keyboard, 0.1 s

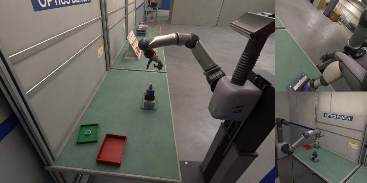R 123 437 944, -10 98 20, 99 8 10, 70, tips 13 -2 105, 20 80 105, 5 80 105, -9 34 56. Base. Camera 710, 2 56 83, 100 -3 0

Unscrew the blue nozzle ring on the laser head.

> a3 f6 s5 k1 e7
